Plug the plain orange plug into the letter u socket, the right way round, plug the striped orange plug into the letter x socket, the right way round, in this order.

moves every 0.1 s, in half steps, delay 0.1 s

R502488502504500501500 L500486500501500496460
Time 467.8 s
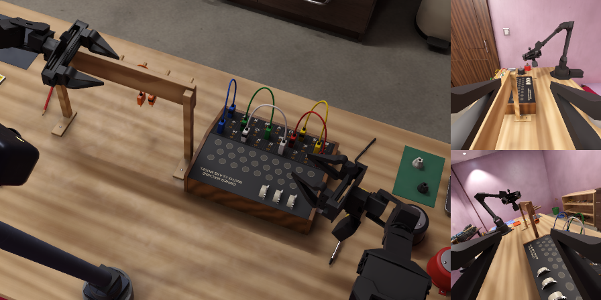C555 R545764419413508549550523584066 L454744465594512467467506406066

L500484498500500500460
L501484496497498505460
L502480492495496513463
L503470486494496519500
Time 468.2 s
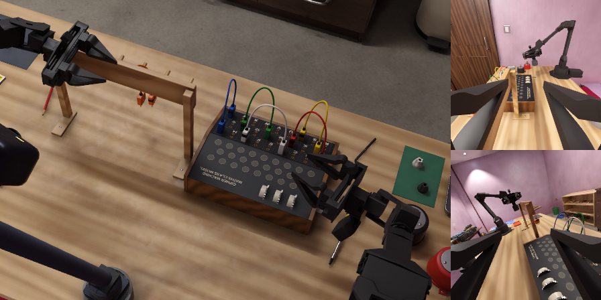C555 R545764419413508549549523584066 L454745465593516468468500405038

L503466486497498526500
L504466493499498535500
L505470503504500542500
L509472516509504547500
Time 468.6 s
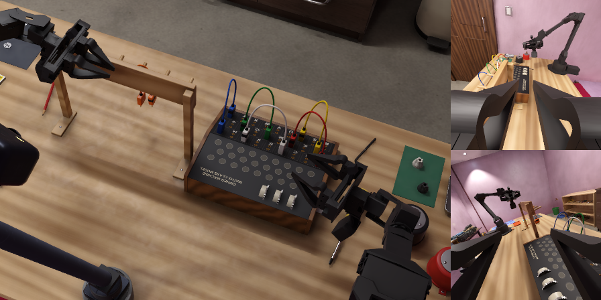C555 R545764419413508549549523584066 L455744464589533468470488405019

L514480532512510550500
L515488544516514552500
L513494554518516553500
L514498562520518551500
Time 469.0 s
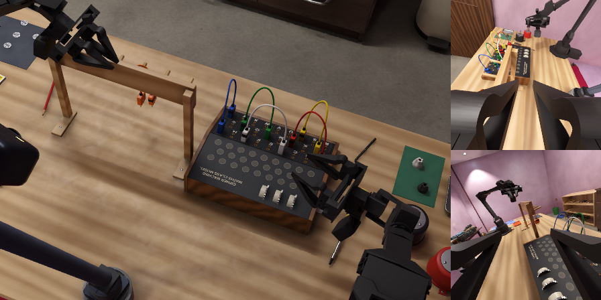C555 R545764419413508549549523584066 L457743470573560465469483406019

L512502568522520552500
L512504572522522552500
L512504570520522549500
L510504568521522545500
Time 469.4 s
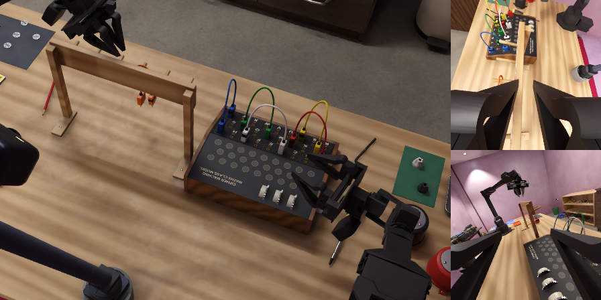C555 R545764419413508549549523584066 L458746481547581466463482409019

L510504561520520541500
L509504555519516537500
L509510545516514532500
L510520531513512527500
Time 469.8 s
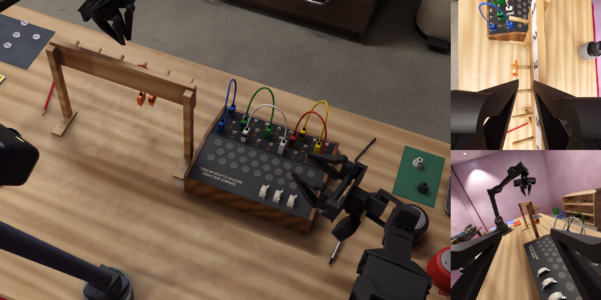C555 R545764419413508549549523584066 L459750491523592470459481411019

L511530517510510519500
L512532502
L509522496506504501500
L505512495
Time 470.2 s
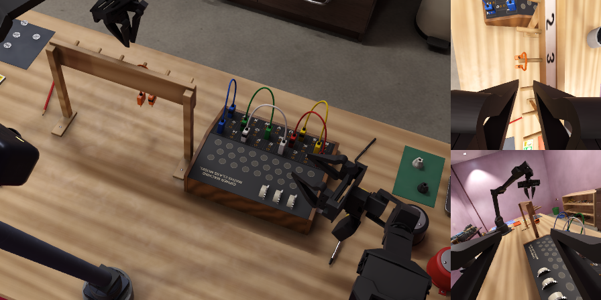C555 R545764419413508549549523584066 L461756493513595472457480412019

hold
hold
L501490494
L502494490503500496500
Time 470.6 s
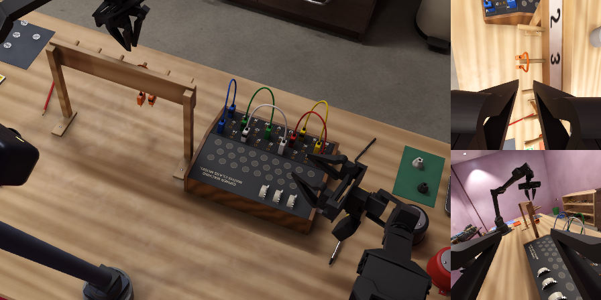C555 R545764419413508549549523584066 L461758493513595473458480412019

L503502484505498497500
L505510478
L505514475505496497500
L503512476
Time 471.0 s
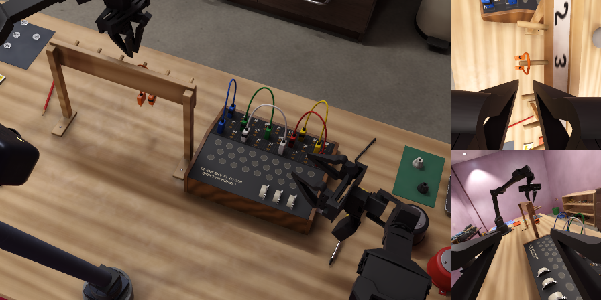C555 R545764419413508549549523584066 L462763491512596473459480411019

L502512480
L501510484
L503506486
L503502486
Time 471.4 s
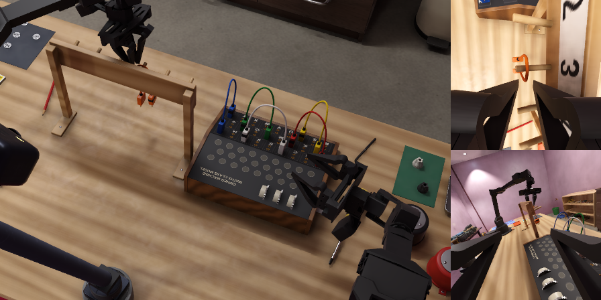C555 R545764419413508549549523584066 L463769489512596473460480411019

L502498488
hold
hold
hold
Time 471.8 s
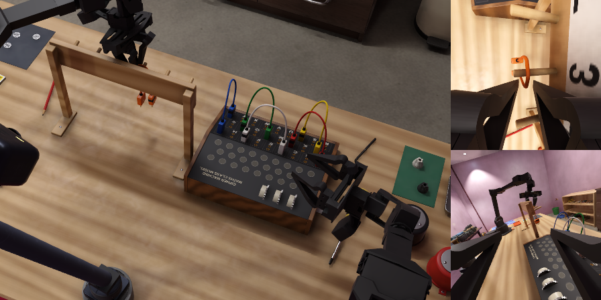C555 R545764419413508549549523584066 L463772488512596473461480410019

hold
L499474496504502493481
hold
hold
hold
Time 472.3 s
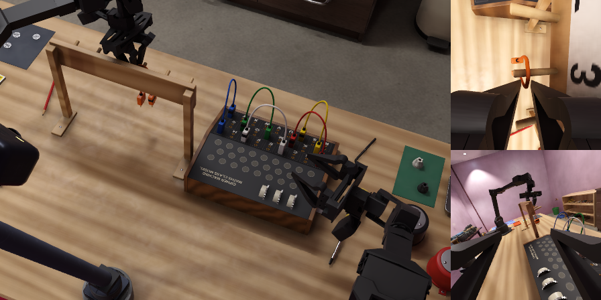C555 R545764419413508549549523584066 L463772488512596473460480410004

hold
hold
R500486502511498498478 L503460496
R499484504517494497500 L509448498
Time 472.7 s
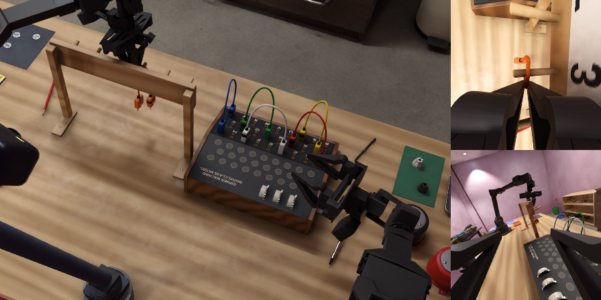C555 R545764419413508549549523584066 L463772488512596473460480410002

R499482506526488495500 L516430503
R498478508534482493500 L522422511
R498476510543478491500 L526422522503502495500
R496474511549474490500 L528420532504504493500
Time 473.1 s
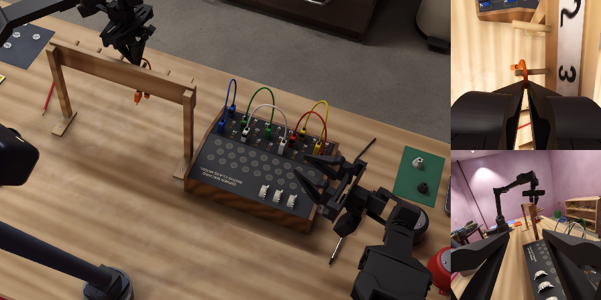C555 R544763419410504544544511589044 L465765489512596474460481411002

R496476511553472489500 L537420540511506488500
R494476511558468488500 L544420542518510481500
R494476509560468488500 L550428533528516475500
R494476509560468488500 L553438521534522472500
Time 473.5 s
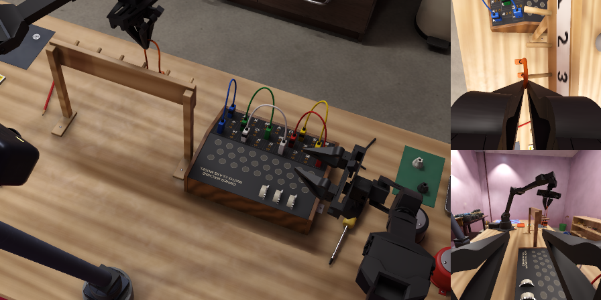C555 R544761421405500531530482594044 L471755495516596478455487411002

R494476509560468488500 L558442508537524471500
R494478507559468490500 L562442499537526469500
R494478507559468490500 L560440496539526469500
R494478507561466490500 L558440496539526469500
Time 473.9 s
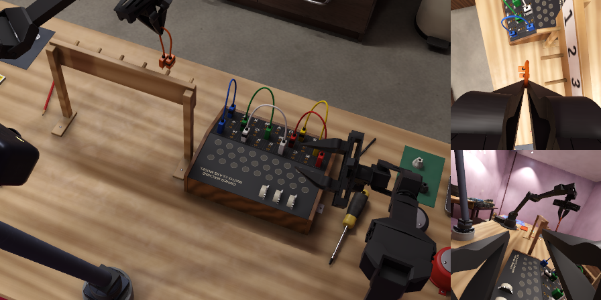C555 R544759422401499514513452587044 L479748497527596493444510418002

R494478509561468490500 L557438493539526471500
R496480509561468490500 L557438492539526471500
R496480507559468490500 L557438490539528471500
R496482507559468490500 L556438485538528473500
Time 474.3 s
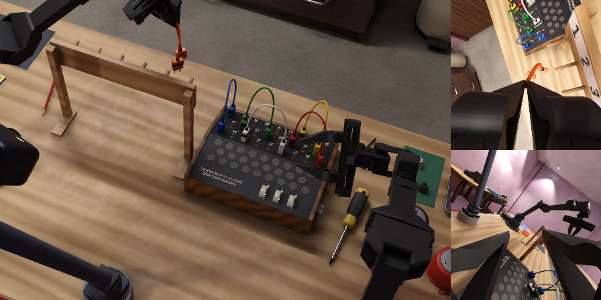C555 R543757423400502497496426568044 L488742497539592507435533431002

R496482507559468490500 L555438483540528474500
R496484509559466490500 L554438479540528474500
R496484509559466490500 L552438474540528476500
R498484510559466492500 L549434469540528476500
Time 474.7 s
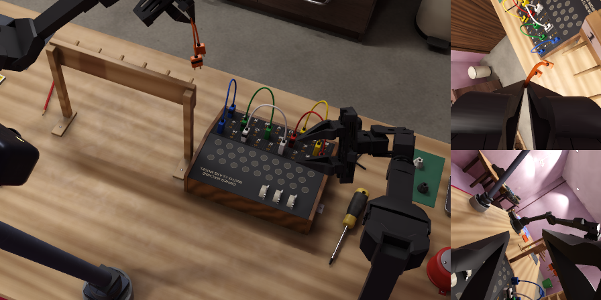C555 R543757424402511482483410540044 L497737495551584518431553451002

R498484510559468492500 L548434465539528478500
R498484510559468492500 L547438463541530480500
R498484510559468492500 L546440456541530482500
R498484510559466492500 L545446452541532482500
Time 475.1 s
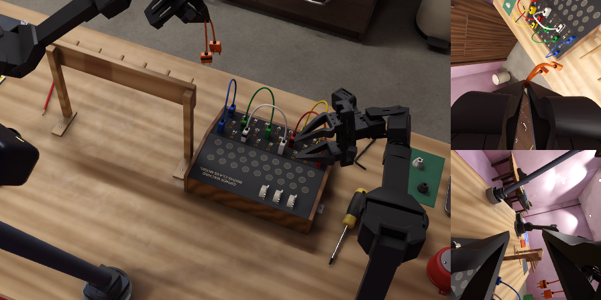C555 R543756426407522470474404507044 L505731490561575525429566475002

R499484512559466492500 L542450445540532484500
R499482512559466492500 L537458440540532486500
R499482512559466492500 L532460433541532488500
R499482512559466490500 L527456428541532488500
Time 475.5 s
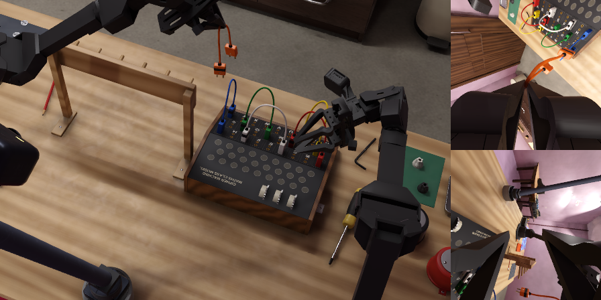C555 R544755427415536463473408473044 L513730482568567529430571502002

R499482514559466490500 L524454425541532488500
R499482516557466492500 L520456423541532490500
R499482516557464492500 L518460422541532490500
R498482518557464492500 L519462420541532490500
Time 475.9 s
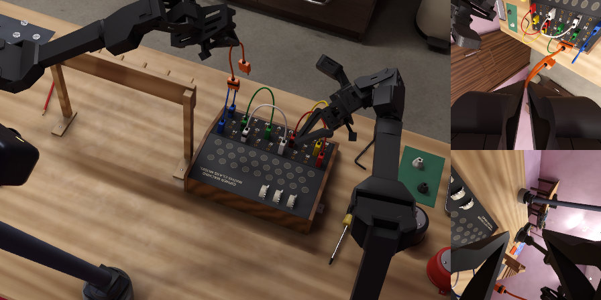C555 R544755430423552461477422442044 L519731471574561530433568530002

R498480518557464492500 L517466420539532490500
R498480520557464492500 L516470422539532490500
R498478520557462492500 L514472423539532490500
R499478522557462492500 L514472425539530492500
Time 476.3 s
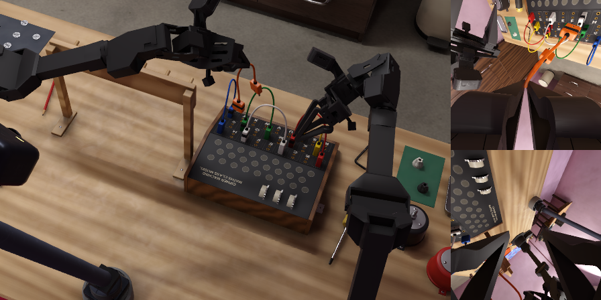C555 R545754432433565464489444418044 L524735459579555528440558554002

R497476524555464491500 L511470427537528491500
R497476524553464491500 L510472431533526490500
R497476522551466490500 L511480437530524492500
R497476522547468491500 L510484445528522492500
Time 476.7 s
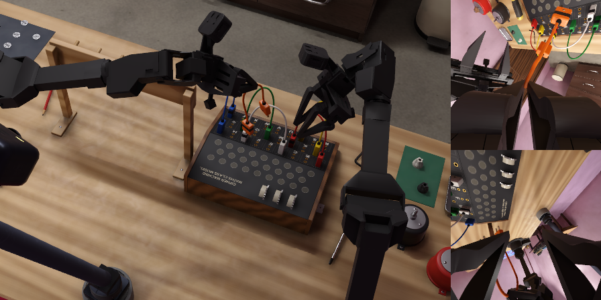C555 R545752436443577472505469405044 L528736448583549526450546573002

R498476518542470493500 L508486451526520493500
R499472516538474494500 L509490457522518494500
R499474514534478495500 L508488463520516494500
R498474512529482496500 L507492467515512495500
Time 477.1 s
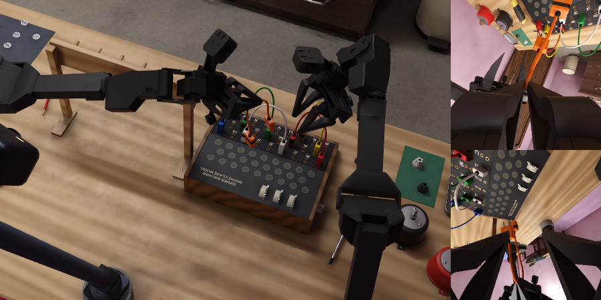C555 R546752439450584479520488403044 L529737440586545523459536583002

R496474507526484495500 L506490473513510495500
R495472503521488496500 L503488476511510496500
R494472501517492497500 L502484482
R494470499
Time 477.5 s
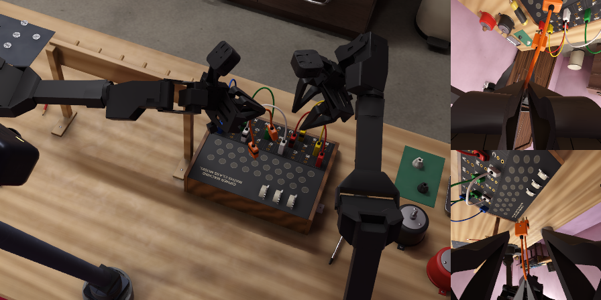C555 R546752441453587483527496404044 L531739437587543522463531588002

R495468497512496501500
hold
hold
R495470495
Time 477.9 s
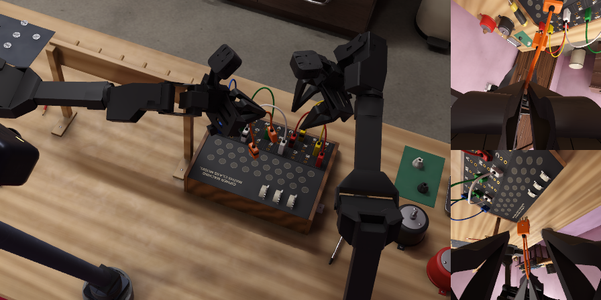C555 R546752441454587484528497404044 L531740436587544521464530588002

L497476493
hold
hold
hold
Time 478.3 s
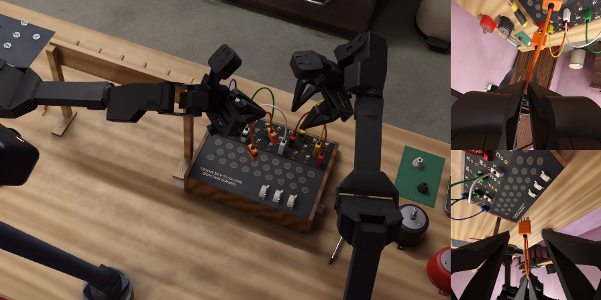C555 R546752441454587484528497404044 L531740436587544521464530588002

hold
hold
hold
hold
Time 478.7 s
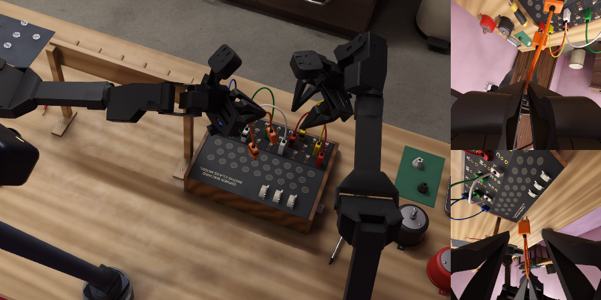C555 R546752441454587484528497404044 L531740436587544521464530588002

hold
hold
hold
hold
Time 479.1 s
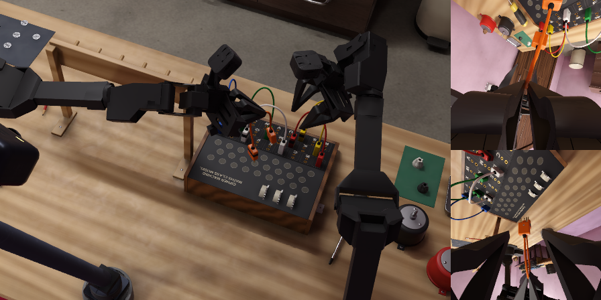C555 R546752441454587484528497404044 L531740436587544521464530588002

hold
hold
R484480488509506498500
R473490482509512494500
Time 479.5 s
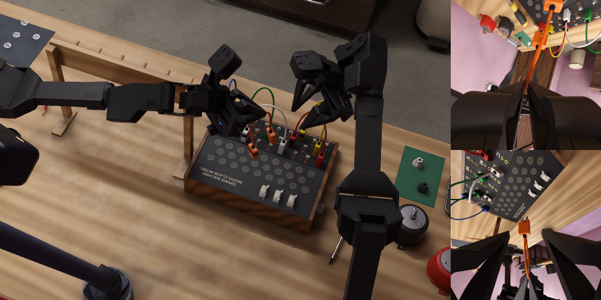C555 R546752441454587484528497404044 L531740436587544521464530588002

R460498475510516492500
R452502476512514492500
R453506480512512492500
R459506483511510494500
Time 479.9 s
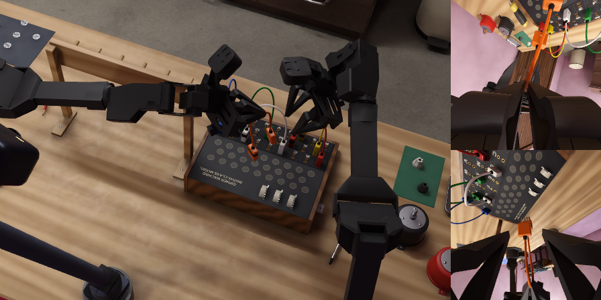C555 R541756439456589489520498402044 L531740436587544521464530588002

R464502486
R470498488
R474494488
R478490489
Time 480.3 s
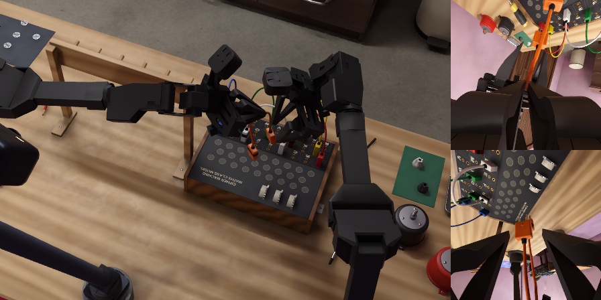C555 R536761438458590492517499401044 L531740436587544521464530588002

R483484492
hold
hold
hold
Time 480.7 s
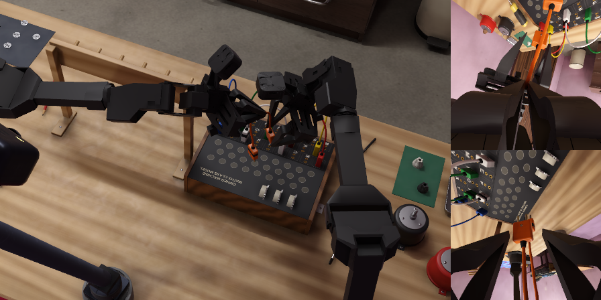C555 R534762438458590492517499401044 L531740436587544521464530588002

R492478498506498501500
R491482504504496499500
R489482506
R488482508506496499500
hold
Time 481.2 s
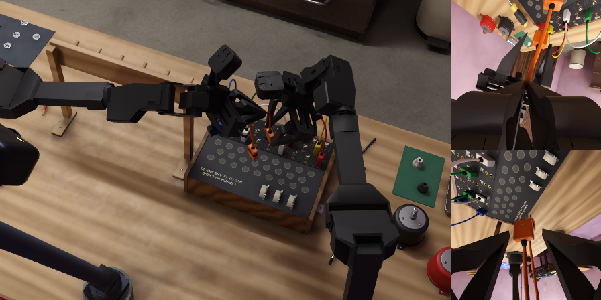C555 R533762438459591492518499402044 L531740436587544521464530588002

R493482505506498499500
hold
hold
R491482502
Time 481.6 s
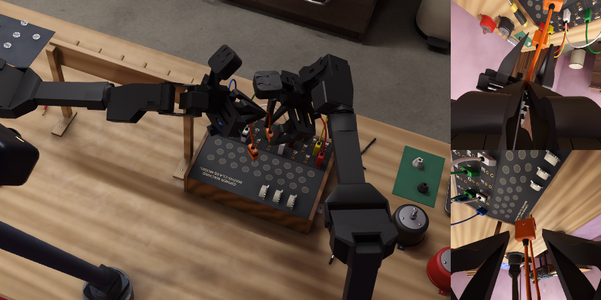C555 R533762438460591492518499402044 L531740436587544521464530588002

R491480502506498501460
R491480502506498501460
R493482503506500501460
R493482503506500501467
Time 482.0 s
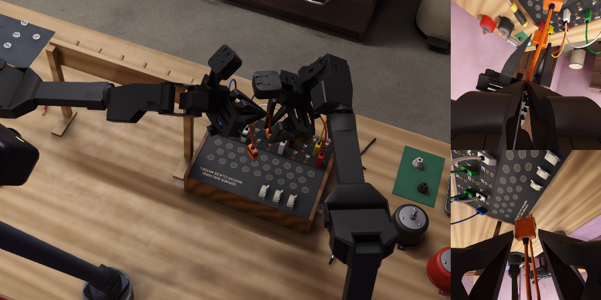C555 R533762438460591492519499402026 L531740436587544521464530588002

hold
hold
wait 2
R494466501 L491472494
R496448501 L487468493
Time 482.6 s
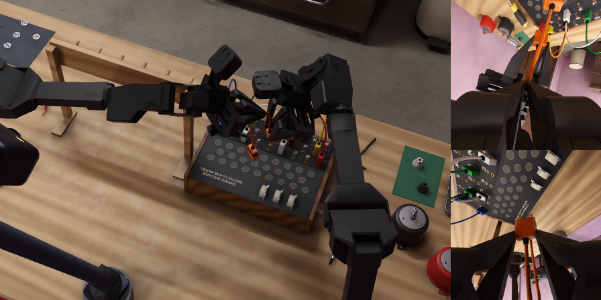C555 R533762438460591492518499402025 L531740436587544521464529588002

R494424501 L479464492
R494406501 L469452491499500494532
R494396501 L447434491
R493396503506502501500 L432426492502500492500
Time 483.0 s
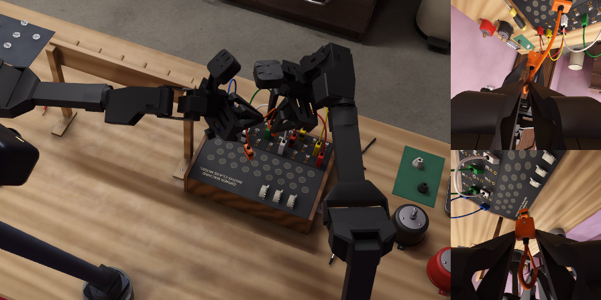C555 R533751439460591492518500402025 L528742435586546521463528588016

R495410503506518499500 L436434495507496487500
R499426506507534497500 L454452496512494484500
R501438506507546497500 L476474499516492483500
R505444507507550495500 L491488502518494481500
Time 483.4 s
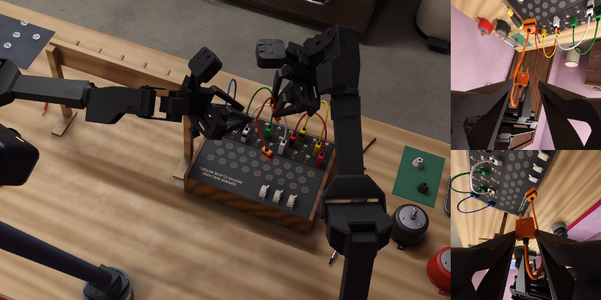C555 R533742440461592498502498400025 L522740435586542527460525588034

R505442503511554496500 L499490506520494482500
R506434499513554497500 L502494509520494482500
R505432495513554497500 L505500507520494482500
R506440493511554498500 L507512504522496484500
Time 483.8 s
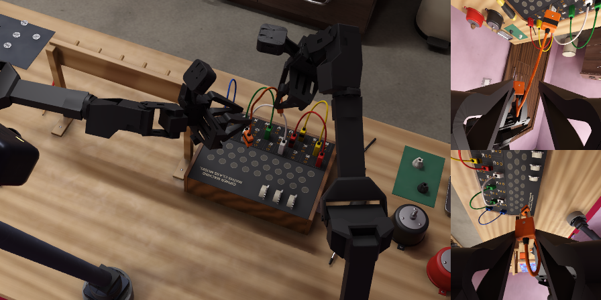C555 R535737442465593510471500404025 L522743437588533535457520588034

R506446493509554498500 L509522504521496486500
R506446491511554498500 L509524504523498486500
R506448491511554498500 L509522506522498484500
R506450489511554498500 L509522506522500484500
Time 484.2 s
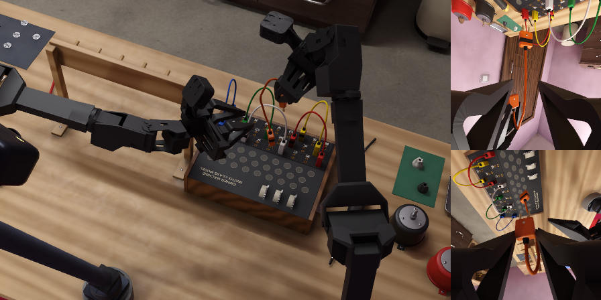C555 R537733443472594521442501419025 L524749438589523540456514589034

R506452489510554500500 L509522504522500484500
R508454489510554500500 L509522504522500484500
R508454489512554501500 L509522506522502482500
R509456488512552501500 L509520508520502482500
